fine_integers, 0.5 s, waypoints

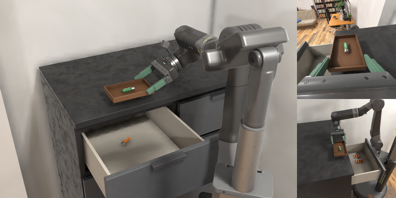R 280 382 251, -60 67 -44, 74 67 0, 100. Camera -800 39 841, 83 25 -50, 28 -96 -1
28046,38172,25082,-8434,-18889,-5264,9952

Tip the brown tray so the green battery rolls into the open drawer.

24739,35571,27258,-8337,-20456,-4410,8600
